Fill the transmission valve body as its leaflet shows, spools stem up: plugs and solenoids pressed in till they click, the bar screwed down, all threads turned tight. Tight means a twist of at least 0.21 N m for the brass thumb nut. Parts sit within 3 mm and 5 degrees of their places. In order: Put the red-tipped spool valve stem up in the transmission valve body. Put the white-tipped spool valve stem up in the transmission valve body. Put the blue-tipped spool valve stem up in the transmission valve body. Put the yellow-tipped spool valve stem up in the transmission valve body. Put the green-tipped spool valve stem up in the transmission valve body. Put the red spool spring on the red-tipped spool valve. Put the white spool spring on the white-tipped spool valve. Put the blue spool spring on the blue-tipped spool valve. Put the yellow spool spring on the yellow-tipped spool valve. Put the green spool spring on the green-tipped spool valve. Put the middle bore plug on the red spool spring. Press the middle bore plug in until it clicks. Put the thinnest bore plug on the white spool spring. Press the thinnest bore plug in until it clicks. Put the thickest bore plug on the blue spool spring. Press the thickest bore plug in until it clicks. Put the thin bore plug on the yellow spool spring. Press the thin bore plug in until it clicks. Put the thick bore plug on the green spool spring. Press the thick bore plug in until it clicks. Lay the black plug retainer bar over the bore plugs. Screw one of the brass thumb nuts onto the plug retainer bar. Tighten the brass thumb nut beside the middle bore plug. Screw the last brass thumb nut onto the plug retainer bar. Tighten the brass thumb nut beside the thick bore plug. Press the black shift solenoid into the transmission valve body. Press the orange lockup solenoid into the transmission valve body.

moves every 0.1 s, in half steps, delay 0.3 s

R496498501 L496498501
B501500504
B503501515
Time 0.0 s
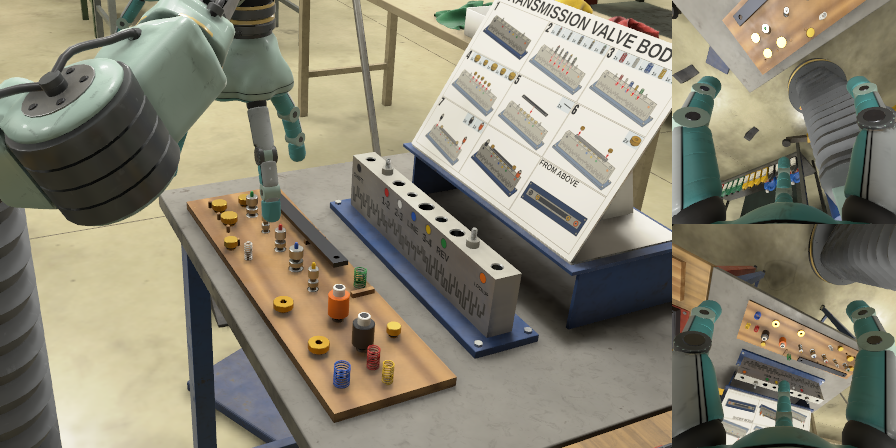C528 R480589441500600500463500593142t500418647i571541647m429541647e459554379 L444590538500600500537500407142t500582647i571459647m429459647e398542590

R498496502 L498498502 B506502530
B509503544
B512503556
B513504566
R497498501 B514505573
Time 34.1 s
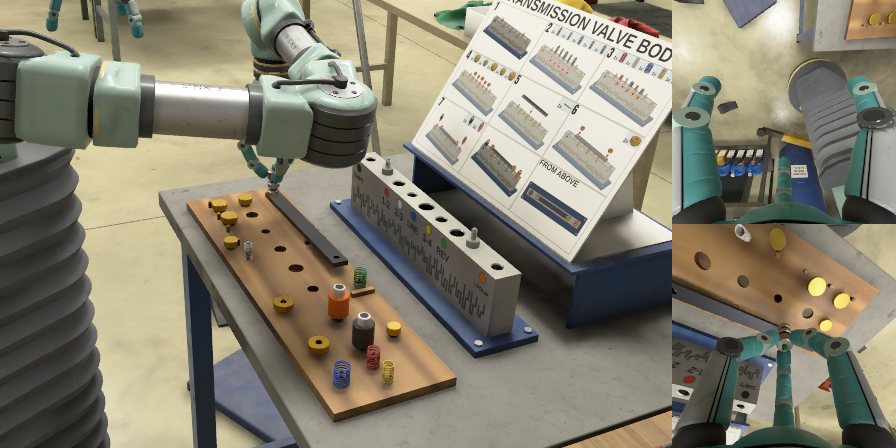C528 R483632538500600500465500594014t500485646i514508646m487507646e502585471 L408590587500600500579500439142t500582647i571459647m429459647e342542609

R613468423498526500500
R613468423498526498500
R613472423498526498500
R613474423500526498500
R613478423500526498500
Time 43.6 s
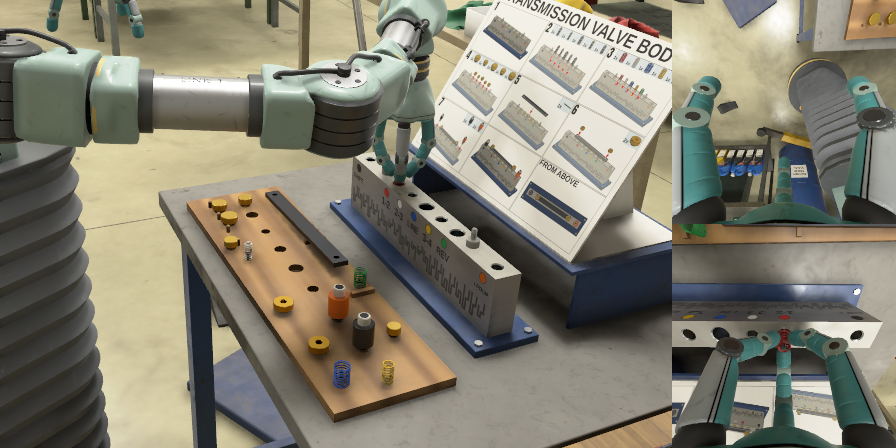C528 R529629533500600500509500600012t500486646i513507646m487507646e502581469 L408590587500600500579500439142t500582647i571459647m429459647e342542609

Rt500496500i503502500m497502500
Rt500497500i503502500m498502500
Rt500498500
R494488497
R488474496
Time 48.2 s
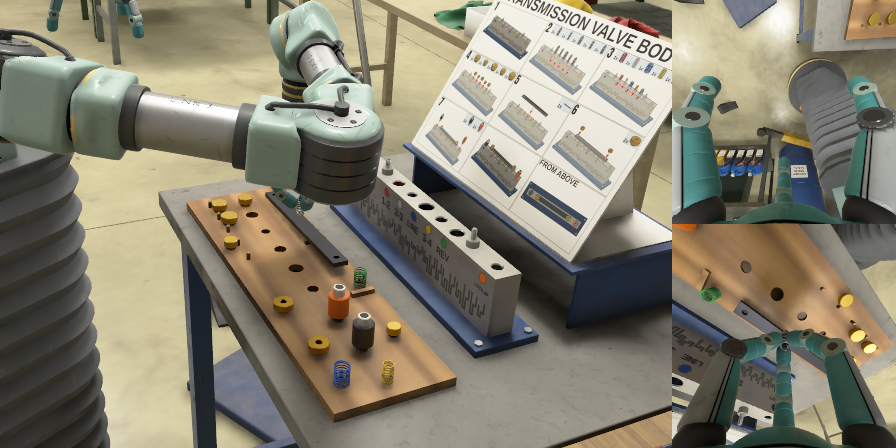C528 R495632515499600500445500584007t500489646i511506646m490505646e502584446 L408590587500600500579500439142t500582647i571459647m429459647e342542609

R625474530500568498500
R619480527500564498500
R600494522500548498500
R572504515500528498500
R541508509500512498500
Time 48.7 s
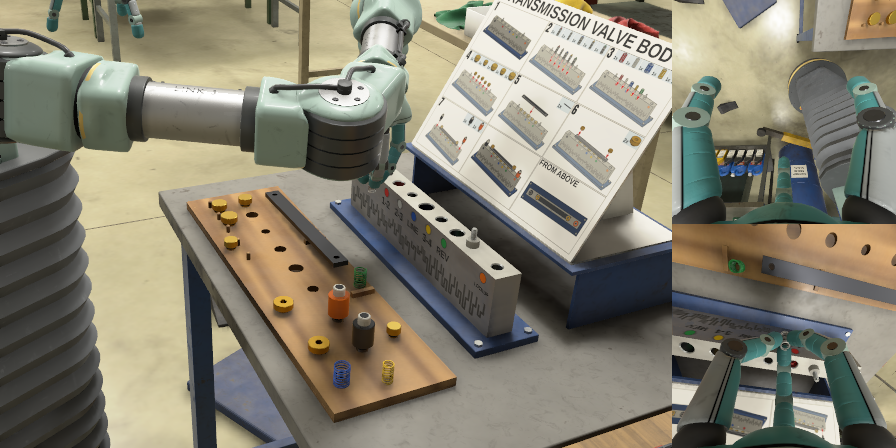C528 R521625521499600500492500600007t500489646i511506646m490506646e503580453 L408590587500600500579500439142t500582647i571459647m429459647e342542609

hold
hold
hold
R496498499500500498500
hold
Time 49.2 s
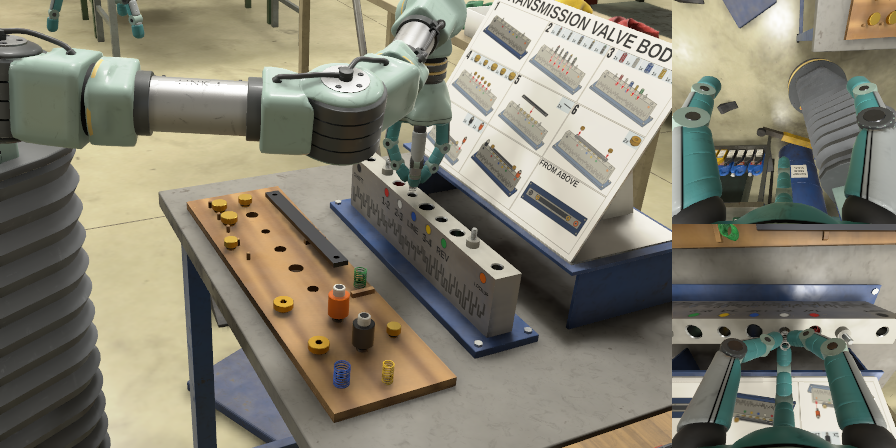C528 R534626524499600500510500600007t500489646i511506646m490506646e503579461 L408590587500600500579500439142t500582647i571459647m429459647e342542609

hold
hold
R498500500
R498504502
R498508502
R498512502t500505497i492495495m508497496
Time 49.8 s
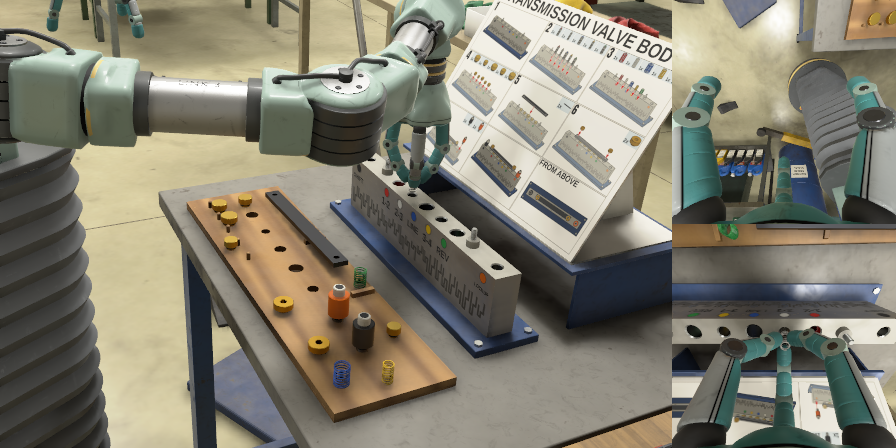C528 R534626524500600500510500600007t500489646i511506646m490506646e503579461 L408590587500600500579500439142t500582647i571459647m429459647e342542609

R496512499t500502499i497498499m503499499
R496512499t500499500i501500500m499500500
Rt500498500i502501500m498501500
Rt500497500i503502500m497502500
Rt500496500i503502500m497502500
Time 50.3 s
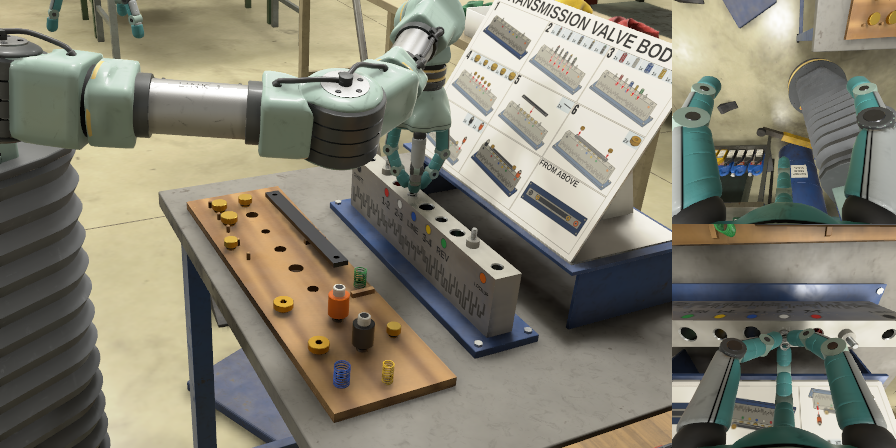C528 R534629524500600500510500600008t500489646i512506646m490506647e503581461 L408590587500600500579500439142t500582647i571459647m429459647e342542609

Rt500495500i503502500m496502500
Rm497502500
Ri501501500
R495488495
R494474487
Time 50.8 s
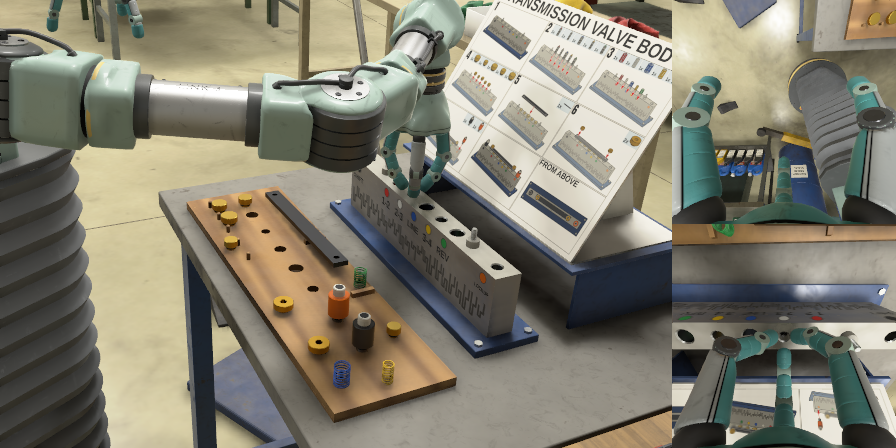C528 R534630524500600500510500600018t500483646i516508646m485508646e503581461 L408590587500600500579500439142t500582647i571459647m429459647e342542609

R488468464t500494500i504503500m495503500
R477474430
R466486397
R457498374i502501500
R455506363
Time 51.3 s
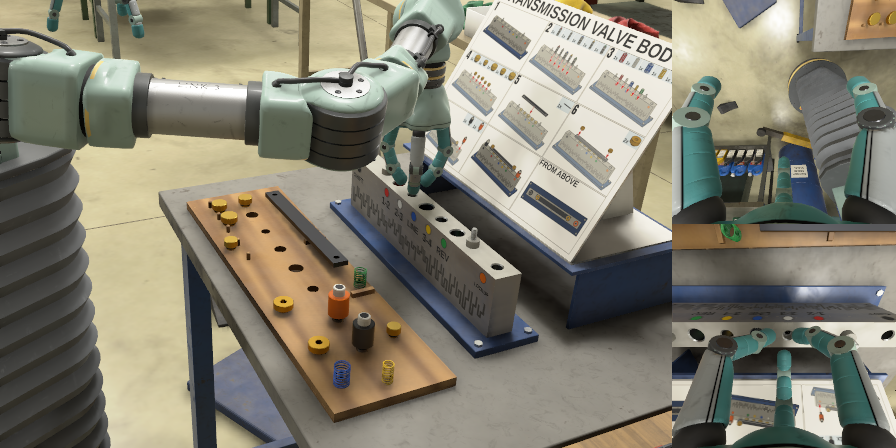C528 R533627521500600500510500600026t500479646i518510646m482511646e503580459 L408590587500600500579500439142t500582647i571459647m429459647e342542609

R455512361
R455514361
R455516363
R455516363
R455516363
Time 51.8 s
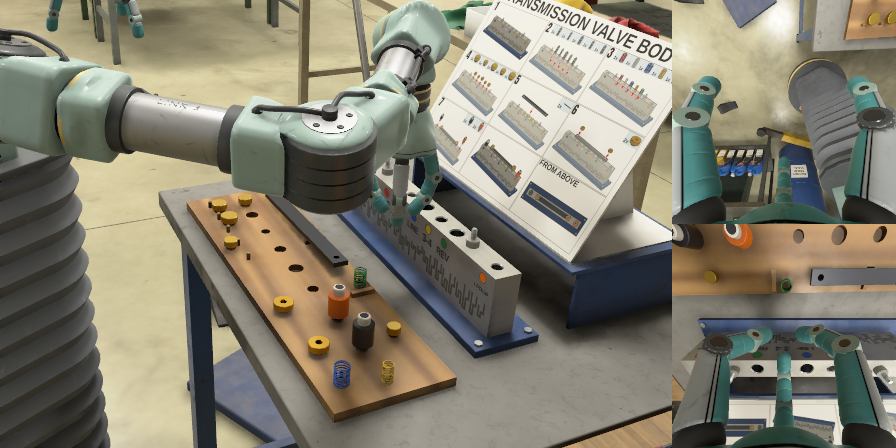C528 R525627495500600500510500600032t500476646i521512646m479512647e499580433 L408590587500600500579500439142t500582647i571459647m429459647e342542609

R455518361
R455520361e420452390
R455522363
R454522365
R458520378
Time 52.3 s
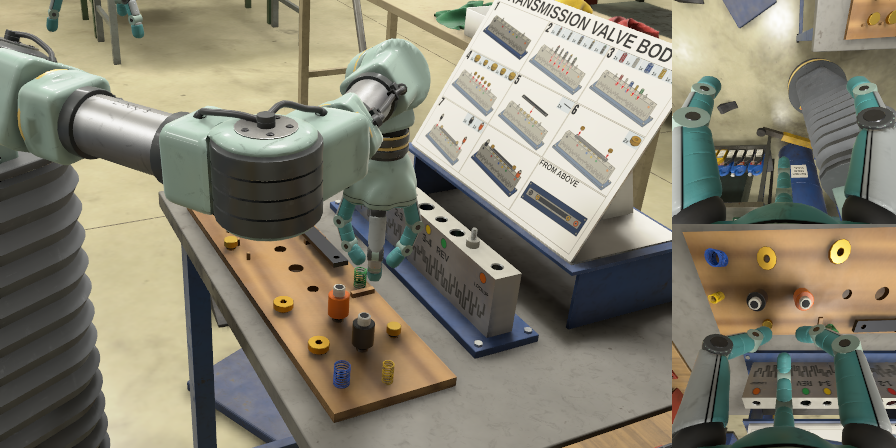C528 R516632467500600500510500600032t500476646i521512646m479512647e486573406 L408590587500600500579500439142t500582647i571459647m429459647e342542609

R466516397
R475510429
R486504461
hold
hold
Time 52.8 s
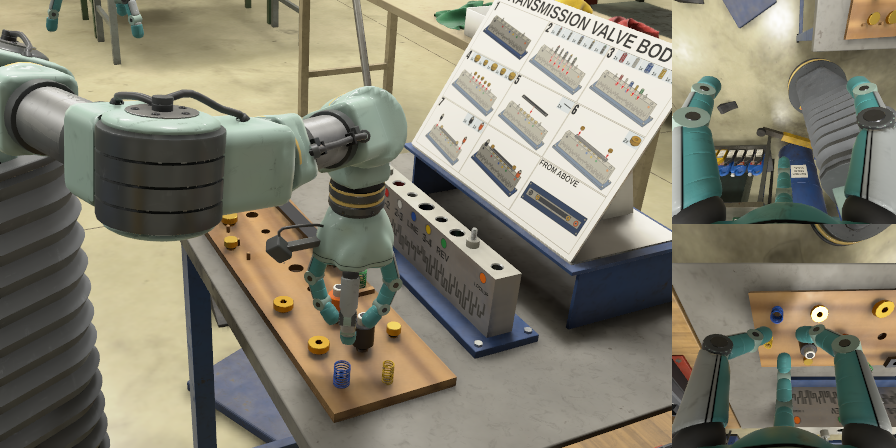C528 R508636442500600500510500600032t500476646i521512646m479512647e468564387 L408590587500600500579500439142t500582647i571459647m429459647e342542609

hold
hold
R496524501
R495552505t500503500i497498500m504498500
R497570506t500510500i491495500m509495500
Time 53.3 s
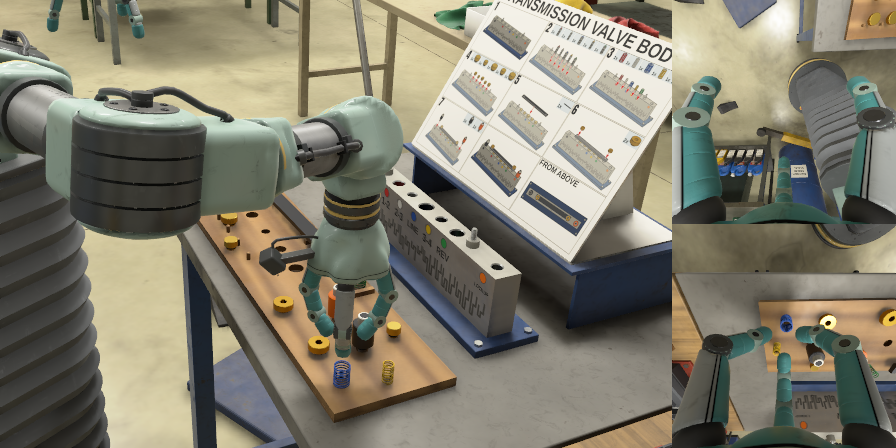C528 R507637439500600500510500600032t500476646i521512646m479512647e464562385 L408590587500600500579500439142t500582647i571459647m429459647e342542609

R497566504t500502499i496498498m504497498
R498544502t500501501i498499500m502499500
Rt500500501i499500500m501500500
Rt500504499i495497499m505497499
Rt500503500i498499500m502499500
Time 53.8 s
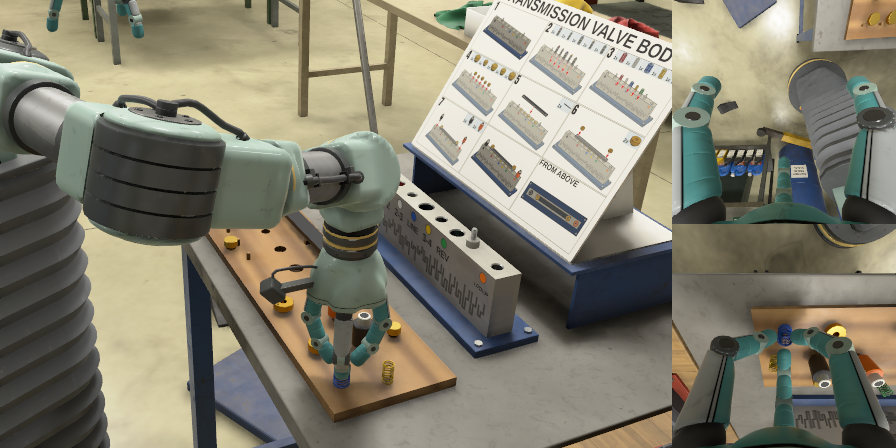C528 R507648440500600500510500600020t500481646i515509646m485509646e467564386 L408590587500600500579500439142t500582647i571459647m429459647e342542609

Rt500502499m501499499
Rt500505498i495497497m505497497
R498484500t500508497i491494495m510494495e500506500
R498462500t500508497i490494495
R502440512
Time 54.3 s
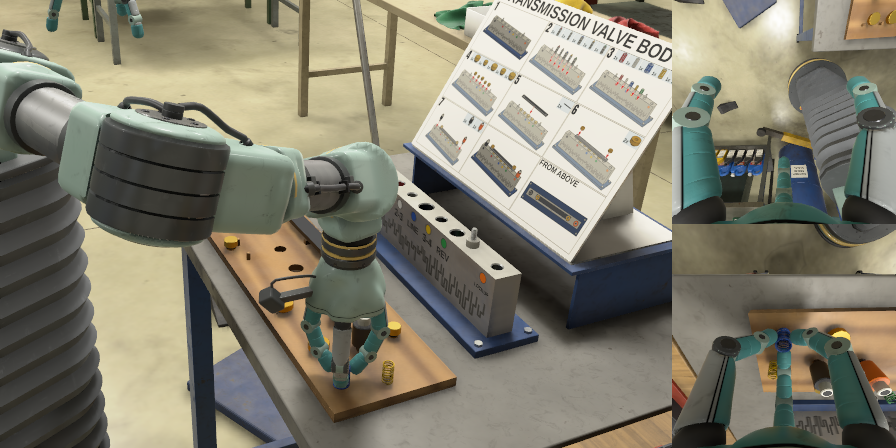C528 R507650440500600500510500600017t500483646i514508646m486508646e468565387 L408590587500600500579500439142t500582647i571459647m429459647e342542609

R511424534
R523422562m509495495
R534430590
R543442612
R547452625
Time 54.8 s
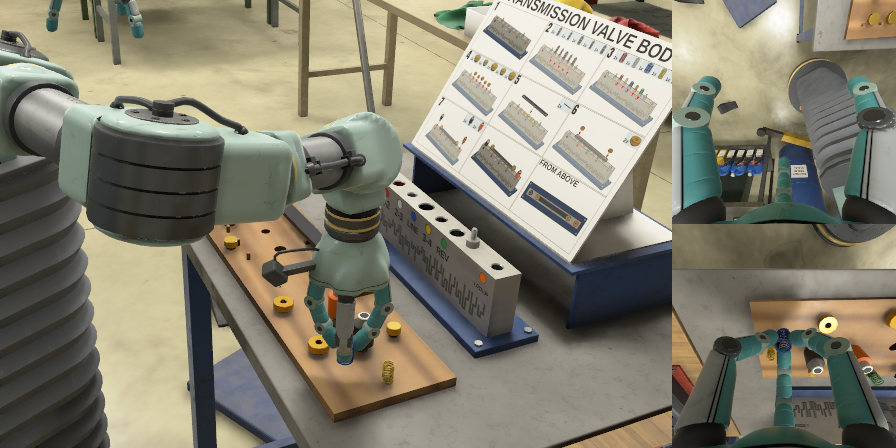C528 R508640443500600500510500600015t500484646i513508646m487508646e467564387 L408590587500600500579500439142t500582647i571459647m429459647e342542609

R548458629
R548462629
R548468631
R548472631e574544635
R550474633
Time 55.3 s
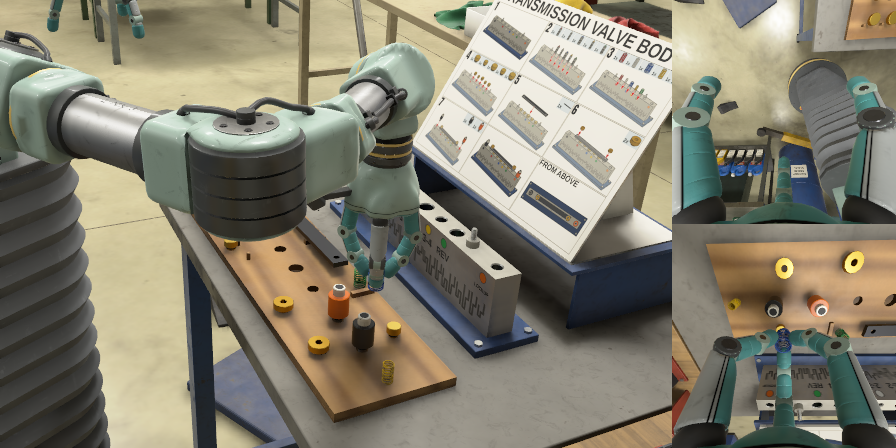C528 R518630466500600500510500600015t500484646i513508646m487507646e483571401 L408590587500600500579500439142t500582647i571459647m429459647e342542609

R550476631
R550482631
R550488631
R544498618
R534508594
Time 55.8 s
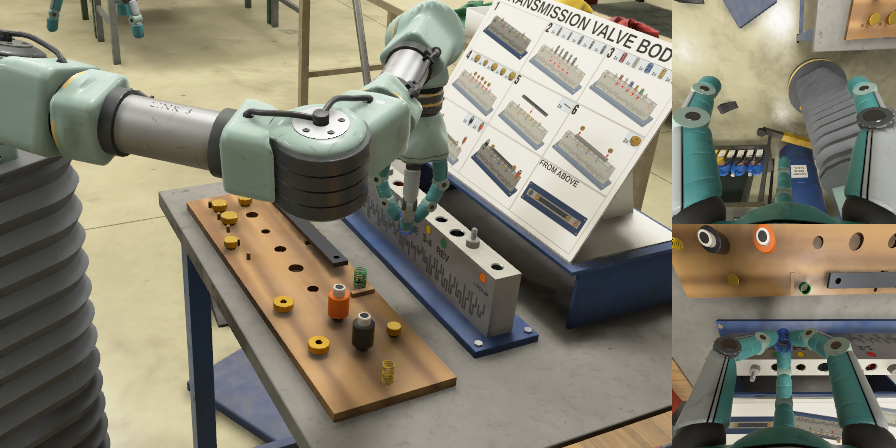C528 R529625493499600500510500600015t500484646i513508646m487507646e498579428 L408590587500600500579500439142t500582647i571459647m429459647e342542609

R521512560
R509508530
R502502511500500498500
hold
hold
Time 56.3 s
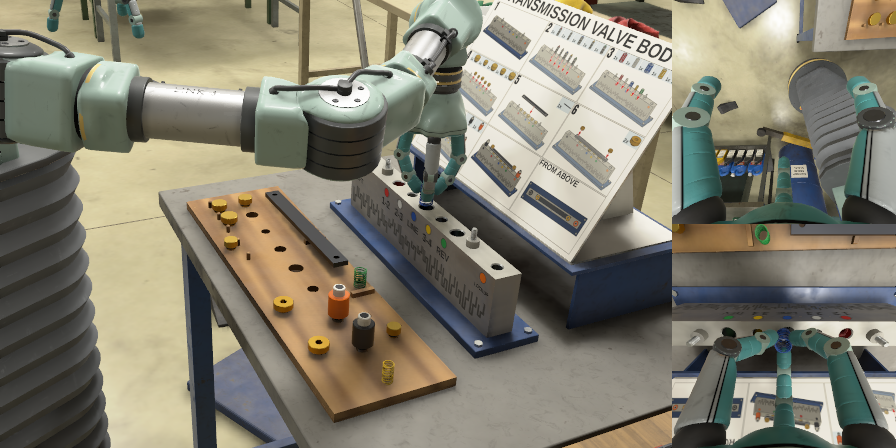C528 R538626513499600500510500600015t500484646i513508646m487507646e503580453 L408590588500600500579500439142t500582647i571459647m429459647e342542609

hold
R496500501
R496504501
R496508501
R498512500t500506497i493496496m507497497
R498512500t500502499i498499499m502499499
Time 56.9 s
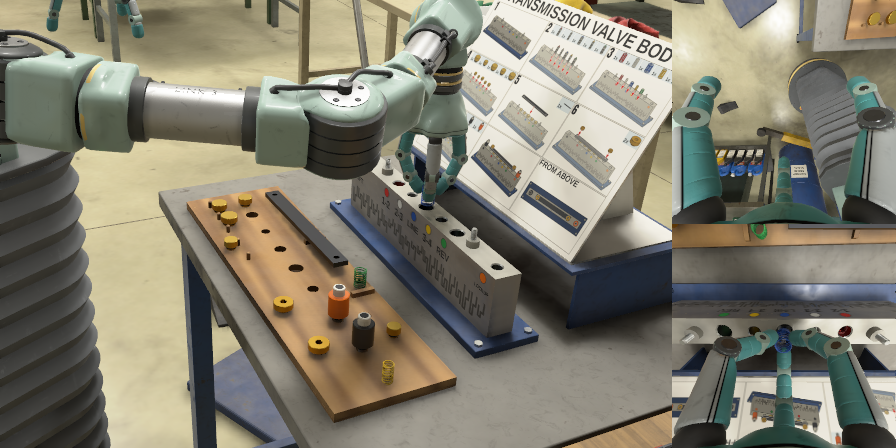C528 R538626514500600500510500600015t500484646i513508646m487507646e503580454 L408590587500600500579500439142t500582647i571459647m429459647e342542609

R498512500t500499500i501500500m499500500
R496508499t500498500i502501500m498501500
Rt500497500i503501500m497501500
Rt500496500i503502500m497502500
Ri503502500m497502500
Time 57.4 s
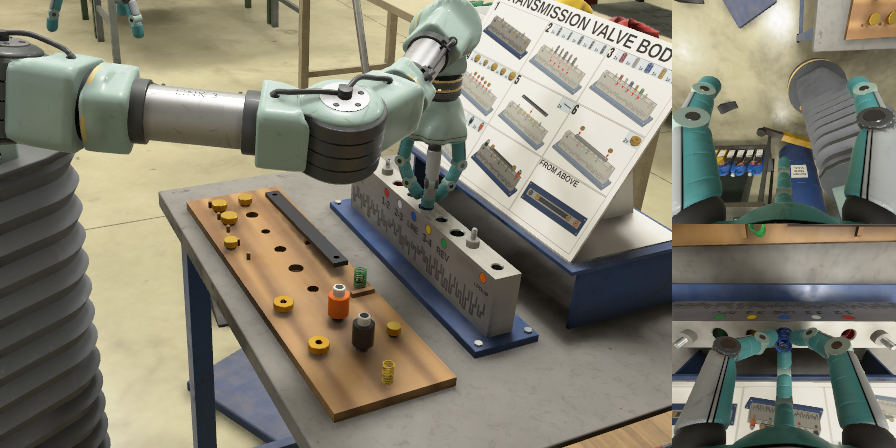C528 R538629514500600500510500600017t500483646i514508646m486508646e503582454 L408590587500600500579500439142t500582647i571459647m429459647e342542609

Rt500497500i503502500m497502500
hold
R497488495i502501501m498501501
R494472489
R489466464t500502500i499499500m501499500
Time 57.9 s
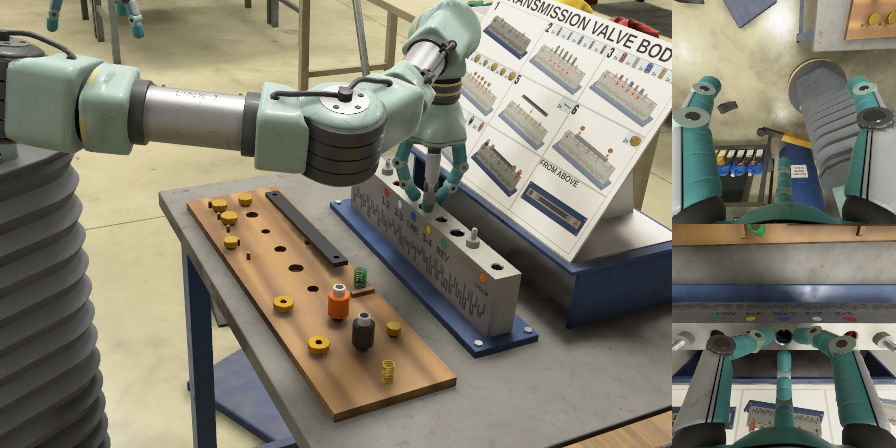C528 R538630514500600500510500600027t500478646i518511646m482511646e503582454 L408590587500600500579500439142t500582647i571459647m429459647e342542609

R481472430t500505498i494496497m506496497
R474488395t500501500i498499499m502499499
R469500374t500503499i495497498m505497498
R467510363t500499501i501501501m499500501
R465514361t500503499i496498499m504498499
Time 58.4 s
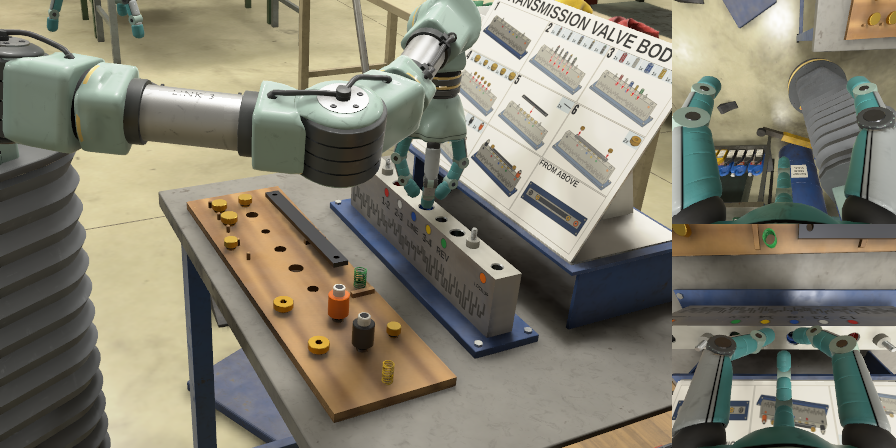C528 R537626508500600500510500600022t500480645i517509645m484509645e502580449 L408590587500600500579500439142t500582647i571459647m429459647e342542609

R467518361t500498501i503502502m497502502
R467520363
R467522363t500498501
R465522363
R467522363
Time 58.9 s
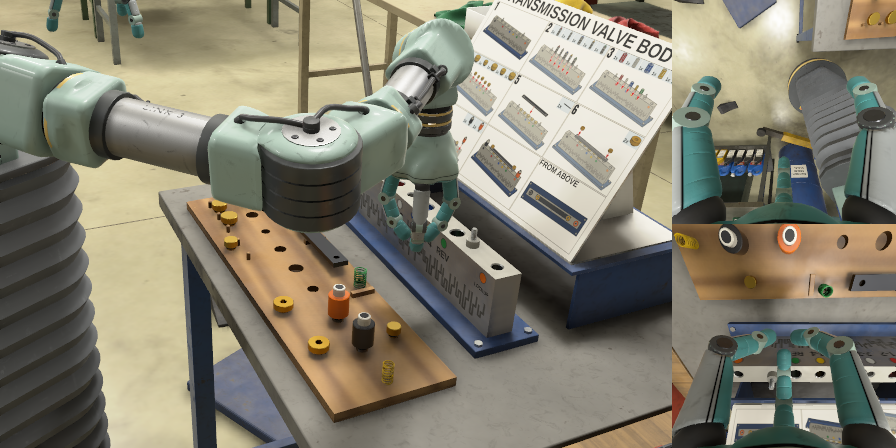C528 R530629480500600500510500600021t500480646i516509646m484509646e495579422 L408590587500600500579500439142t500582647i571459647m429459647e342542609

R467522363
R469522376e429458422
R473518399
R481512430
R490506462
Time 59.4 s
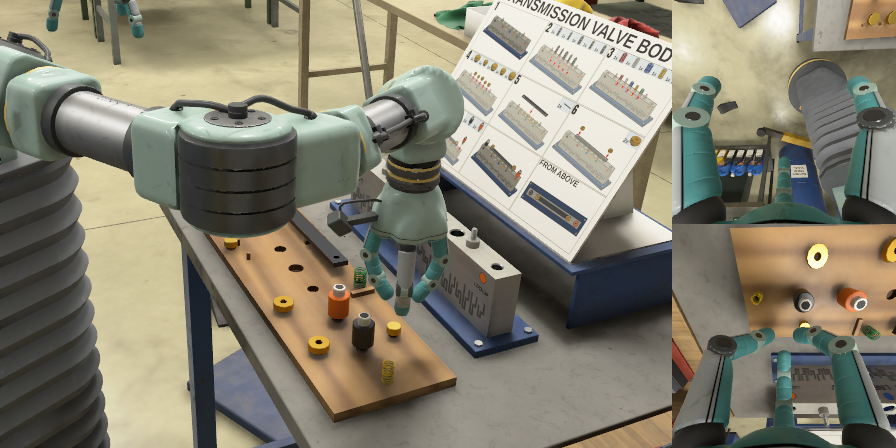C528 R524634452500600500510500600025t500479646i518510647m482510647e481569399 L408590587500600500579500439142t500582647i571459647m429459647e342543609

hold
hold
hold
hold
R495524503
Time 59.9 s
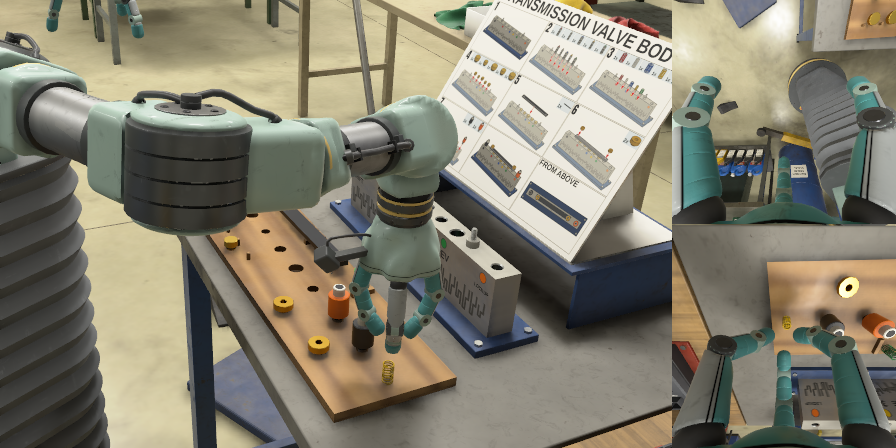C528 R521637441500600500510500600025t500479646i518510647m482510647e472565391 L408590587500600500579500439142t500582647i571459647m429459647e342543609

R493552505t500504500i496498500m504498500
R493570505t500510500
R495566503t500505500i495497500m505497500
R496544501t500505500i495497500m505497500
Rt500503500i495497500m505497500
Rt500503499i497498498m503498498
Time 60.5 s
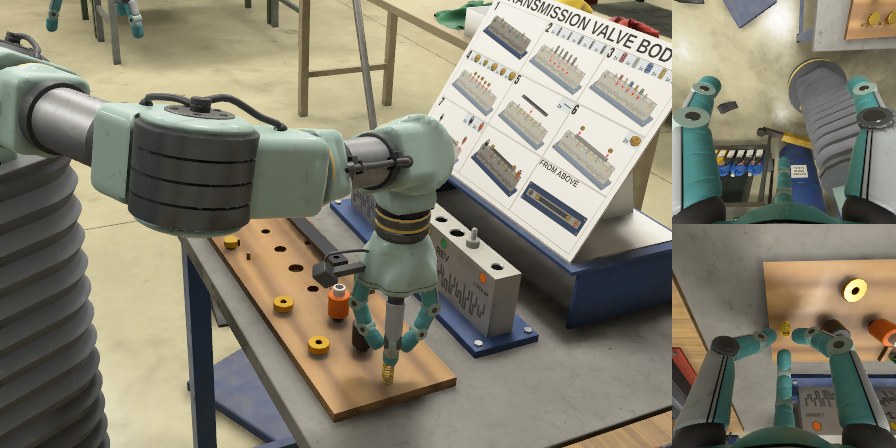C528 R521644441500600500510500600019t500483647i516509647m485509647e474566392 L408590587500600500579500439142t500582647i571459647m429459647e342543609

Rt500506497i493496496m507496496
Rt500509495i490494493m511494493
Rt500508496m510494494
R498484500
R498462500i491495495
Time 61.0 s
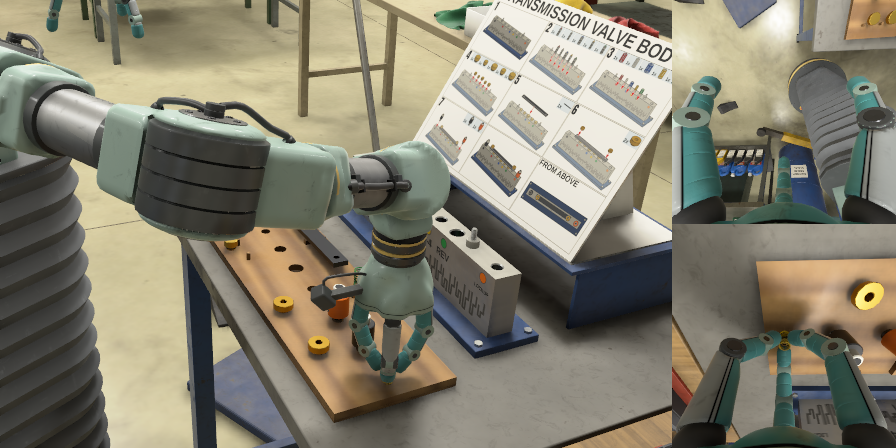C528 R520649441500600500510500600010t500488647i512507647m488507647e475567393 L408590587500600500579500439142t500582647i571459647m429459647e342543609

R500442510
R507432530
R517434559
R526438589
R535444613
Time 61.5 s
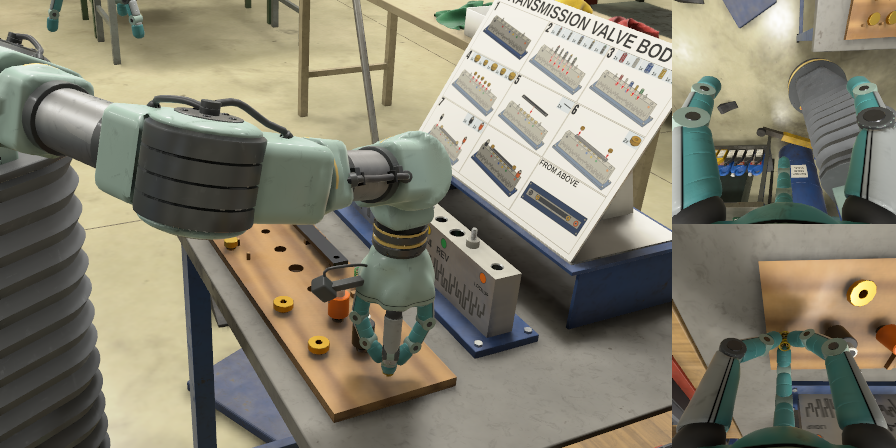C528 R521645442500600500510500600009t500488646i511507646m489506646e474566392 L408590587500600500579500439142t500582647i571459647m429459647e342543609

R539450624
R541454628
R538458630e573554617
R538460632e567542628
R538464633e560526635
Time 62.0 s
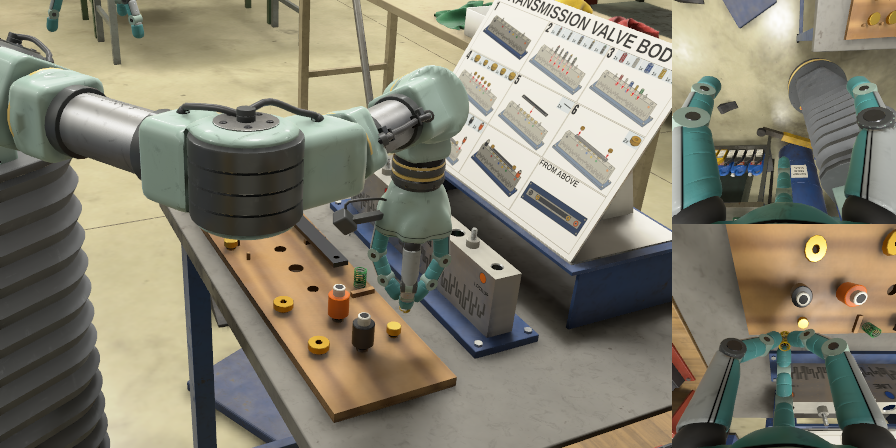C528 R527633459500600500510500600009t500488646i511507646m489506646e484571403 L408590587500600500579500439142t500582647i571459647m429459647e342543609

R540468632e553514642
R540474632e544508647
R536486619
R527500595
R517508561
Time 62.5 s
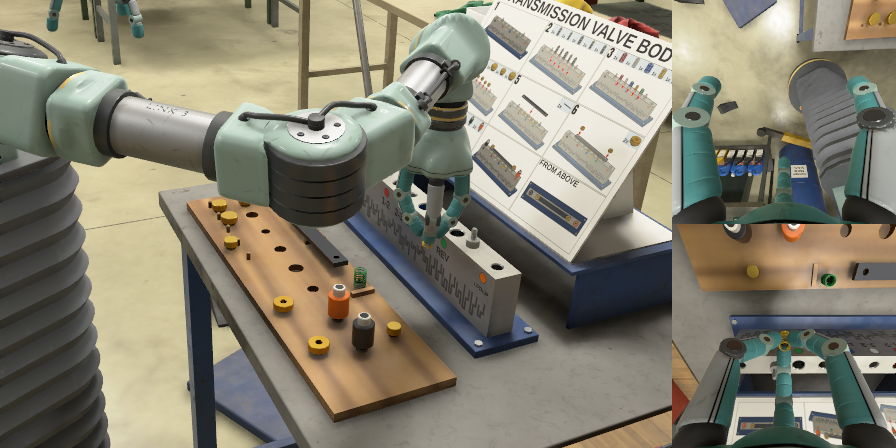C528 R536626486499600500510500600009t500488646i511507646m489506646e498579428 L408590587500600500579500439142t500582647i571459647m429459647e342542609

R507506532
hold
hold
R496496499500500498500t500508496i492494496m510495495
hold
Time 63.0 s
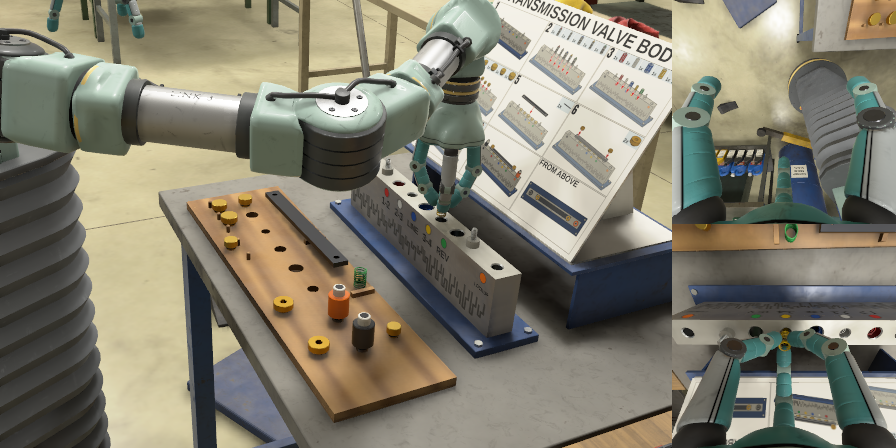C528 R542626504500600500510500600009t500488646i511507646m489506646e502580448 L408590587500600500579500439142t500582647i571459647m429459647e342542609

hold
R498500500
R498506500
R498510500
R498514500t500506497i493496496m507496496
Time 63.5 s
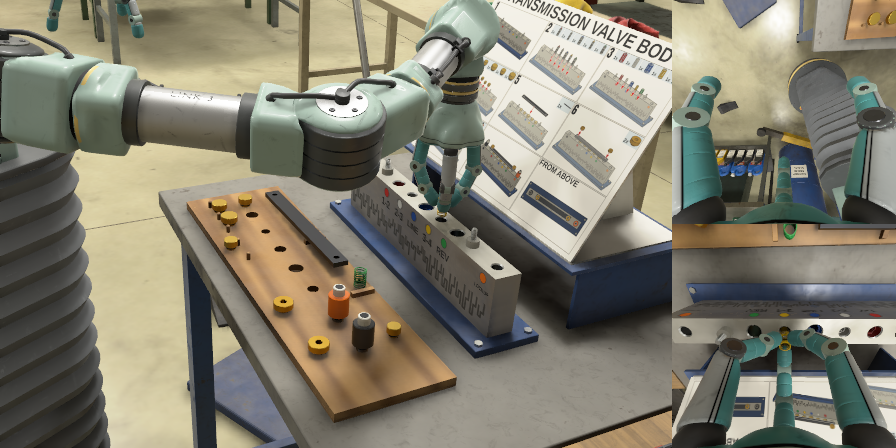C528 R542626505500600500510500600009t500489646i512506646m489507646e502581448 L408590587500600500579500439142t500582647i571459647m429459647e342542609

R498514500t500502499i498499499m502499499
R496512499t500499500i501500500m499500500
Rt500498500i502501500m498501500
Rt500497500i503501500m497501500
R498498500t500496500i504502500m497502500
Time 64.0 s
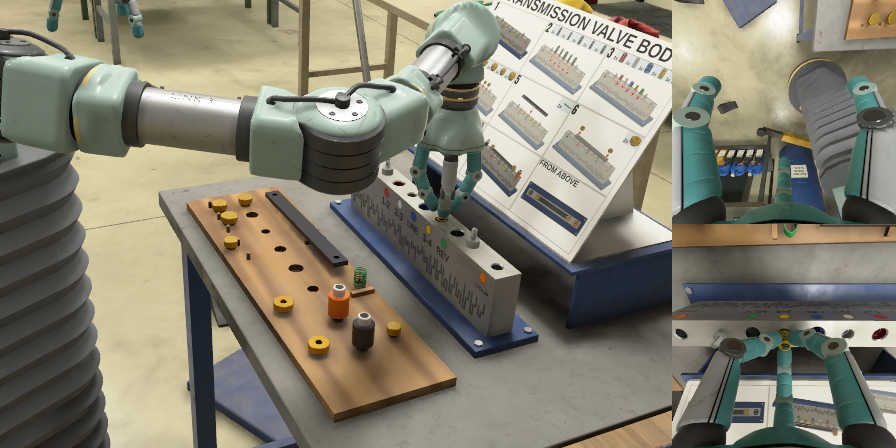C528 R543629505500600500510500600010t500488646i512507646m489507646e502582448 L408590587500600500579500439142t500582647i571459647m429459647e342542609

Rt500495500i503502500m496502500
Rt500496500
Rt500497500i501501500
R494488497
R490472496
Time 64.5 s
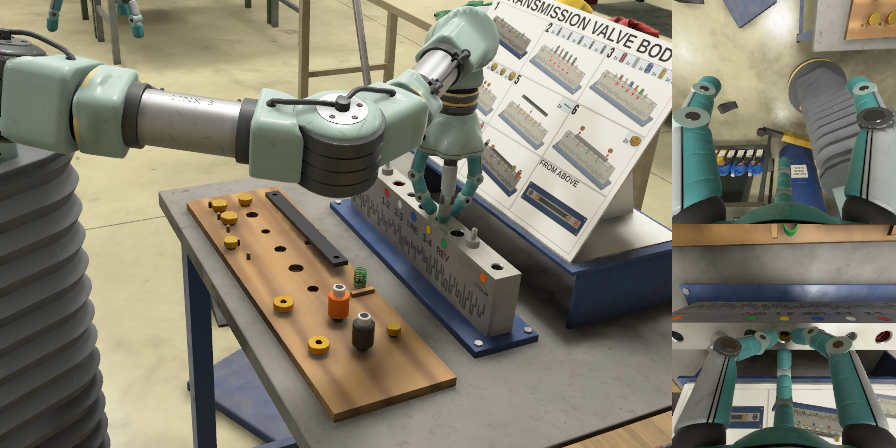C528 R543630505500600500510500600019t500483646i516509646m485509646e502582448 L408590587500600500579500439142t500582647i571459647m429459647e342542609

R473466490t500497500i503502500m497502500
R447474479500498500500
R420494469
R401516460
R393532457500498502500
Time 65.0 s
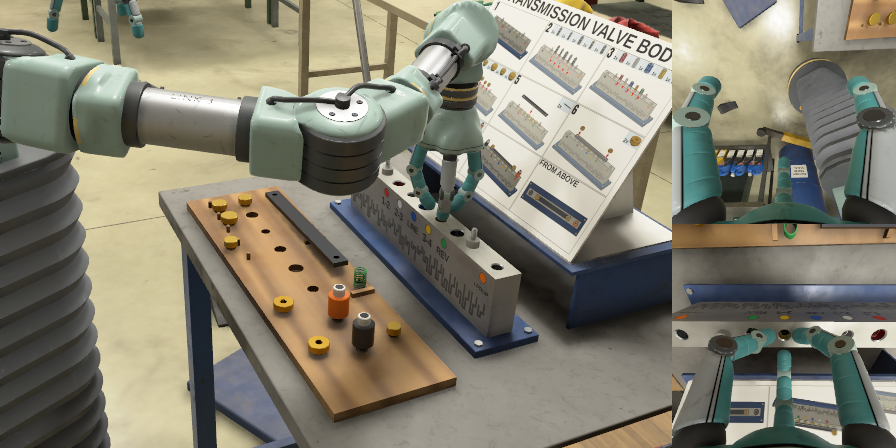C528 R542627504501600500510500600025t500479646i518510646m483510646e502581447 L408590587500600500579500439142t500582647i571459647m429459647e342542609

R395542459500496502500
R408544465
R429542475
R452532482
hold
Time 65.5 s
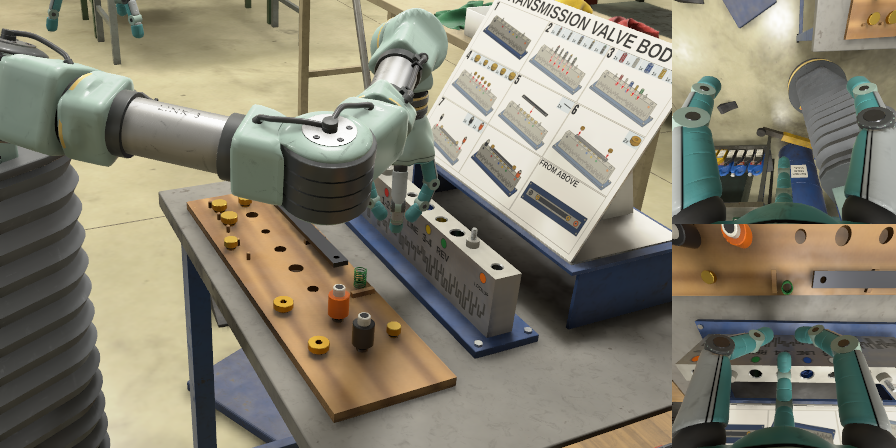C528 R523631497501600500508500600029t500477646i520511646m480512646e499583432 L408590587500600500579500439142t500582647i571459647m429459647e342542609

hold
hold
hold
R498526500
R498554498t500503500i497498500m503498500
